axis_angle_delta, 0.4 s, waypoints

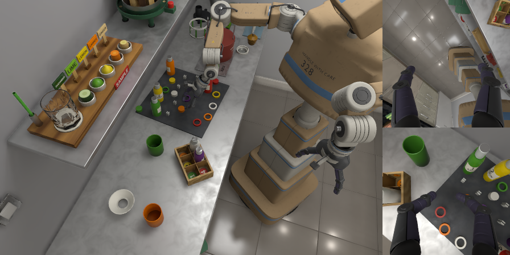R 502 -394 177, 51 -19 -84, -35 -94 0, 39, tips 0 -28 146, 0 28 146. L 455 279 488, 0 0 -100, 0 -100 0, 126, tips 0 75 146, 0 -74 147. Base. Camera 970 359 1260, -31 -47 -83, -82 57 -1

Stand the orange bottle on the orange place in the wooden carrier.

right position: -5.1 -13.7 -0.1; rotation: -0.07 -0.09 -0.99 22.2; gripper: 4.0; thumb: 0.0 0.0 0.0; index: 0.0 -0.1 0.0
left position: 0.0 0.0 0.0
base: 0.0 0.0 0.0
